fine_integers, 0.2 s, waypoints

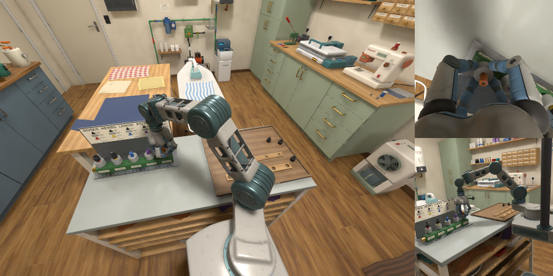R 553 248 96, 0 0 -100, 30 95 0, 36, tips 0 -28 156, 27 0 157, 0 27 157, -28 0 157. Base. Head -13 46. Camera 19 145 704, 68 -16 -72, -23 -97 0
55280,24753,9624,-4716,-31059,-48,3614,0,-2777,15600,2680,0,15666,0,2737,15692,-2831,0,15700,0,0,0,-2284,7991

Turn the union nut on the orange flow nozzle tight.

55366,24635,9716,-12345,-28896,-45,2113,0,-1602,15050,614,0,14689,-100,645,14697,-561,0,14624,-4,0,0,-2286,7991
